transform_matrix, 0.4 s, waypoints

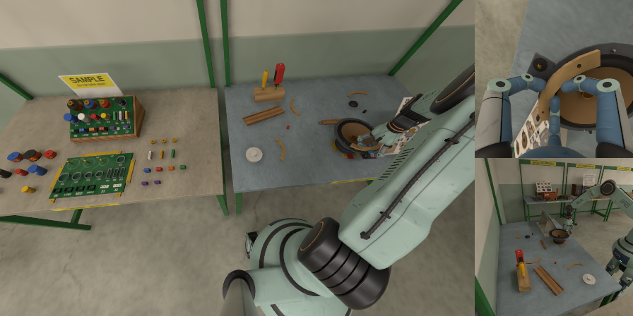R 372 -449 117, 0 -1 -100, 100 -5 0, 25, tips 0 -22 132, 17 11 131, -16 11 131. Base. Camera 34 203 751, 48 -5 -87, -10 -99 0
matrix: 0.050 0.999 -0.003 0.372 0.999 -0.050 -0.006 -0.449 -0.006 -0.003 -1.000 0.117; gripper: 0.025; thumb: 0.000 -0.022 0.132; index: 0.017 0.011 0.131; middle: -0.016 0.011 0.131
base: 0.000 0.000 0.000

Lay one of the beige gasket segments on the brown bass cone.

matrix: 0.050 0.999 -0.004 0.369 0.999 -0.050 -0.006 -0.450 -0.006 -0.003 -1.000 0.116; gripper: 0.011; thumb: 0.000 -0.019 0.130; index: 0.016 0.009 0.130; middle: -0.015 0.009 0.130
